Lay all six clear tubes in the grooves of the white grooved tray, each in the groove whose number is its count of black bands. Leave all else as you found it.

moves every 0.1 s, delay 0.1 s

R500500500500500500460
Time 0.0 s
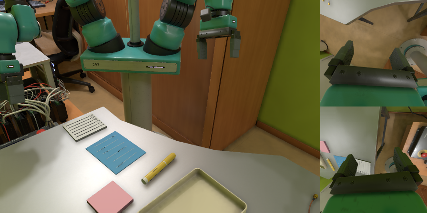C534 R391595394506592462419527552094 L541572421503589455424531557094

R504500500500500500460
R510499500500501501460
R525498501499501503460
R541497502498502505460
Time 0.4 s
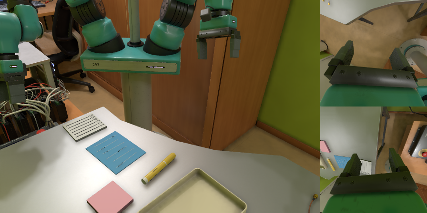C534 R395595394505592462419526553067 L541572421503589455424531557094

R551496502498503506460
R556497502498503506460
R554498502497503506464
R553500502497503506500
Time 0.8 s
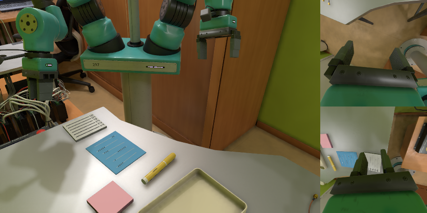C534 R417593395495591459419520555031 L541572421503589455424531557094

R552501501498503507500
R549503500498503507500
R547504500498504506500
R545505499498504506500
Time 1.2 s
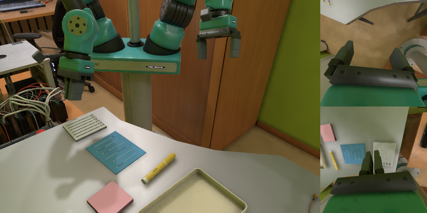C534 R439594396484588456420514559008 L541572421503589455424531557094

R544507499498503507500
R542508499497503507500
R538510499497503507500
R537511498498503507500
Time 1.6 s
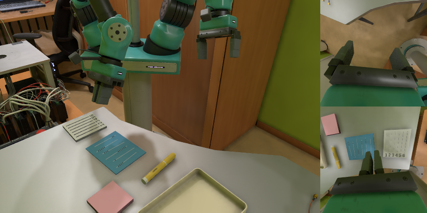C534 R457597396473585454422509562008 L541572421503589455424532557094

R535512498498503506500
R534513497498503506500
R530515497498503507500
R527515497498503507500
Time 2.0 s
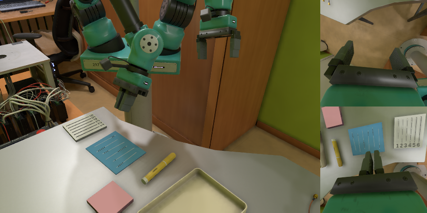C534 R472603395463580453425503566008 L541572421503589455424531557094

R520512497498503505500
R512508498
R505504499499500501500
hold
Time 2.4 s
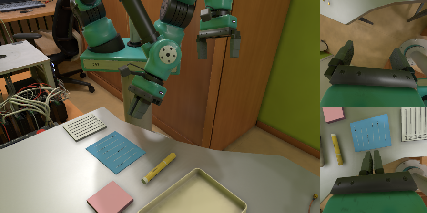C534 R480607394456577453427500568008 L541572421503589455424531557094

hold
R500500499
R498502494
R496505487500501500500
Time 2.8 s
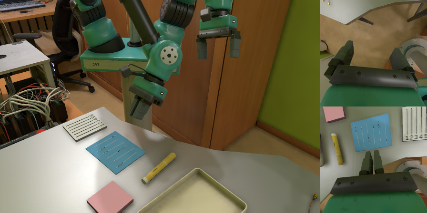C534 R480608393456576452427500568008 L541572421503589455424531557094

R492511477499501501500
R488517468
R486521464499500500500
R487521464499500500500
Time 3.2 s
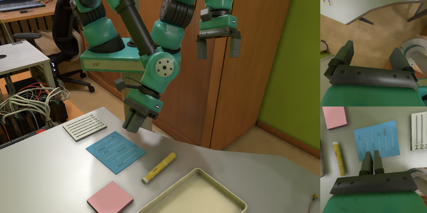C534 R476613382455575452427500569008 L541572421503589455424531557094

R489517471
R492513480499500500500
R496507490
hold
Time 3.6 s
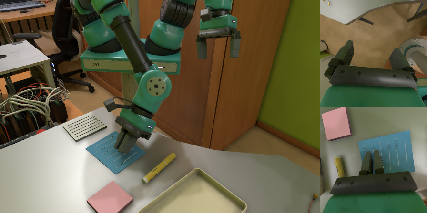C534 R472620371455575452428501569008 L541572421503589455424531557094

hold
hold
R500502500
R499504500
R499504500500501501500
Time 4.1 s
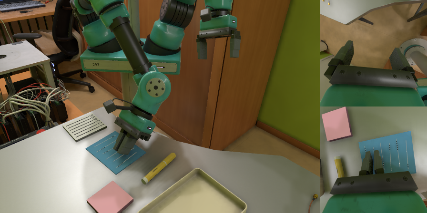C534 R472620371455575452428501569008 L541572421503589455424531557094

R500503500
hold
R500501500
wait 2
R500501500500500500497
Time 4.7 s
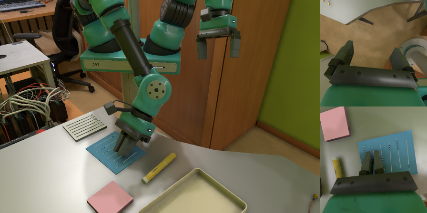C534 R472622371454574452428500570008 L541572421503589455424531557094

hold
hold
hold
hold
hold
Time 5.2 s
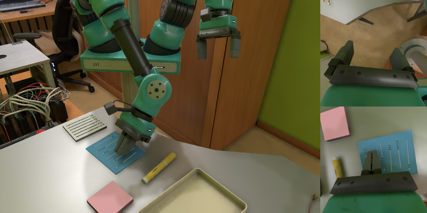C534 R472622371454574452428500570001 L541572421503589455424531557094

R496495506
R492489513
R480487521500501500500
R469490528500502500500
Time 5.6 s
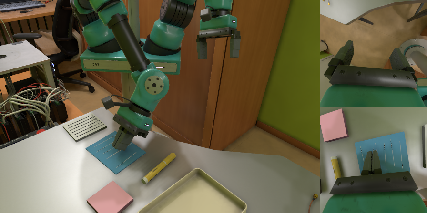C534 R469619375454574452428500570001 L541572421503589455424531557094

R462492531500503500500
R461495530500503500500
R459499529500503500500
R460502526
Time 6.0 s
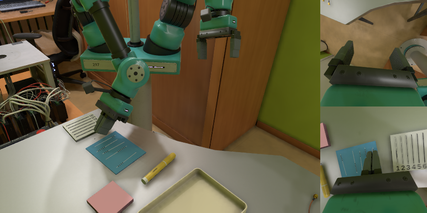C534 R453616387452574453431501572001 L541572421503589455424531557094

R468506518500502500500
R479509509
R490509503501501500500
R496506500
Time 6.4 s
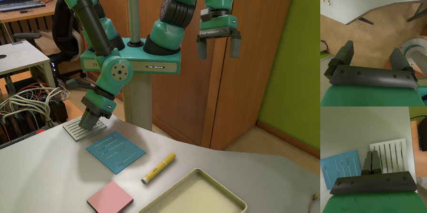C534 R441619394451574454433501574001 L541572421503589455424531557094

hold
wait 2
R501501500
R501502501
hold
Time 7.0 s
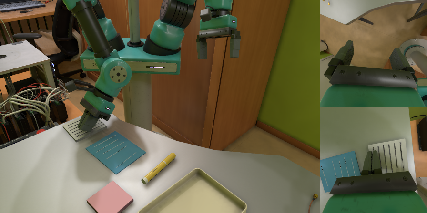C534 R440620394451575455433500574001 L541572421503589455424531557094

hold
hold
R500500500500500500508
hold
hold
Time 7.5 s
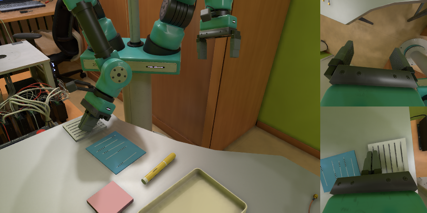C534 R441620394451575455433500574002 L541572421503589455424531557094

hold
hold
hold
hold
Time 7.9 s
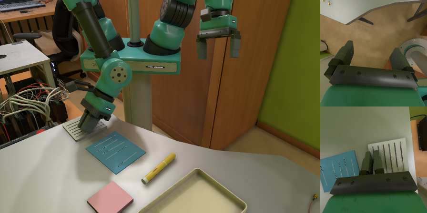C534 R441620394451575455433500574008 L541572421503589455424531557094

R510494497500499500500
R521489494500498499500
R528492488501498499500
R528499482501497499500
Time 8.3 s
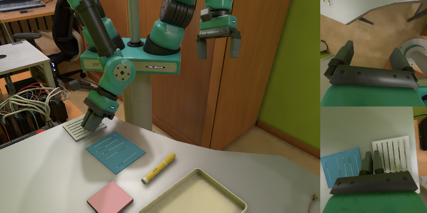C534 R445618393452575454432501573008 L541572421503589455424531557094

R524507481
R516511483500498499500
R507508490
R502503497
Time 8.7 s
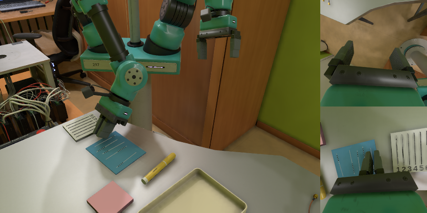C534 R455620385454576454429501571008 L541572421503589455424531557094

R500500500500500500500
R500500500
hold
R500501500
R500503500
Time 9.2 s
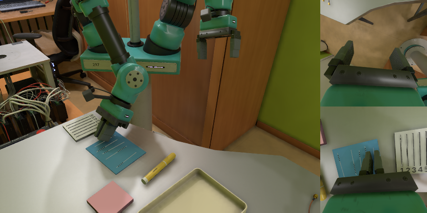C534 R456621384455576453429501571008 L541572421503589455424531557094

R499504500
R499503500
hold
R501501500500500500497
hold
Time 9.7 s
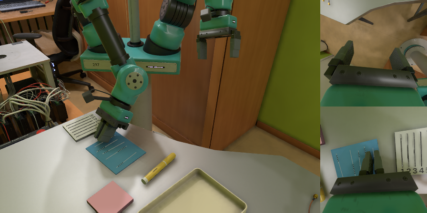C534 R455622384455576453429501571008 L541572421503589455424531557094

hold
R500501500
hold
hold
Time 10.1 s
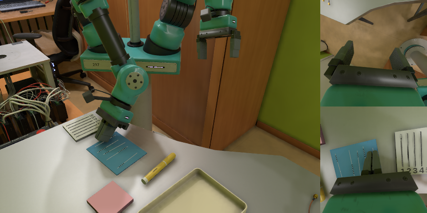C534 R455622384455576453429501571001 L541572421503589455424531557094

hold
hold
R494492509
R486485518500501500500
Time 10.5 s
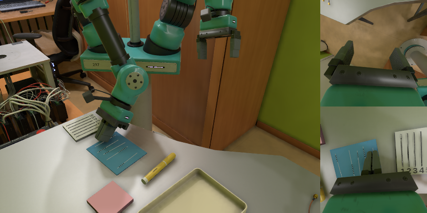C534 R455622384455576453429501571001 L541572421503589455424531557094

R475485523500503500500
R468493523500503500500
R466502518500503500500
R471510511
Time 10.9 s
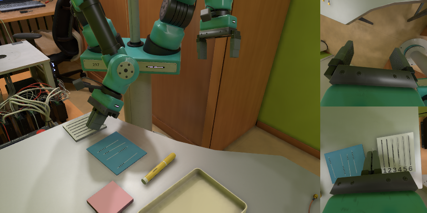C534 R446617393453576455431501573001 L541572421503589455424531557094

R483510505
R494506502
hold
R500501500
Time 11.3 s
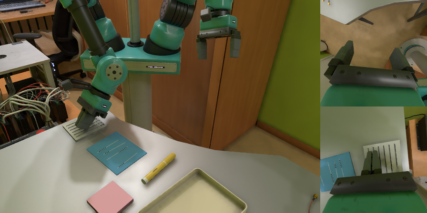C534 R438620396453576455432501574001 L541572421503589455424531557094

hold
hold
hold
R500500500500500500508
hold
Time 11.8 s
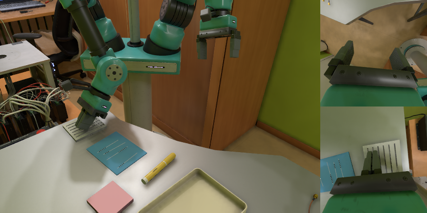C534 R438620396453576456432501574001 L541572421503589455424531557094

hold
hold
hold
hold
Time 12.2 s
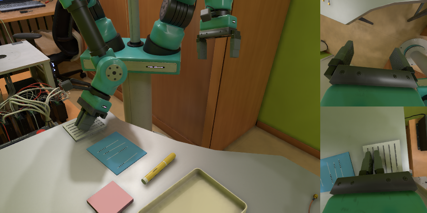C534 R438620396453576456432501574008 L541572421503589455424531557094

R510494497
R522488492
R533489483
R539494474500499500500
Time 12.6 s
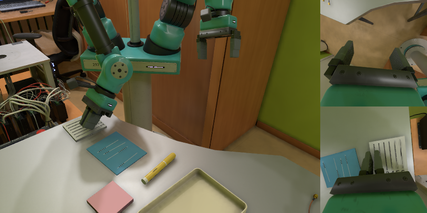C534 R444617394453576455432501574008 L541572421503589455424531557094

R543500468
R540504467500499501500
R528510473
R515513480
